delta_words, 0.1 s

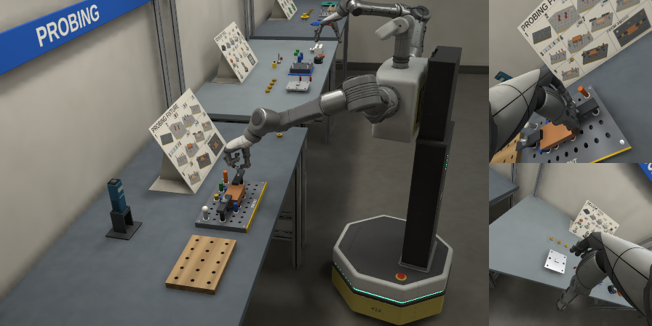R 394 702 2532, 0 100 0, -89 0 46, 104, tips 9 -10 133, 25 112 135, 7 113 135, -11 113 131. L -71 892 1578, 0 100 0, 97 0 -23, 6, tips 17 -36 122, 19 -68 123, 7 -49 68, -11 -46 60. Base. Camera 1000, -3 48 87, 100 5 0

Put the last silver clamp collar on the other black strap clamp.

R right 0t500500500 L down 5 close 6t500495498i501505498m500500500r500500500 B500500500
